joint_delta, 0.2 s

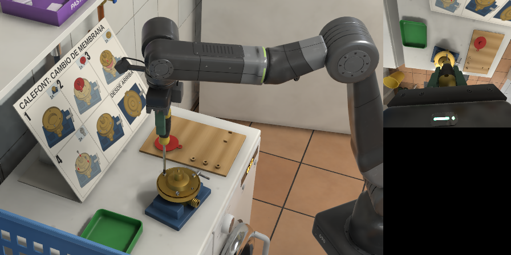R joints 21 31 53 0 96 -168, 547 -255 244, 0 0 -100, -54 -84 1, 31. Torso joints 356. Camera 923 725 1152, -31 -68 -66, -91 40 1

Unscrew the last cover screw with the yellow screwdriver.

R501501494501507719491
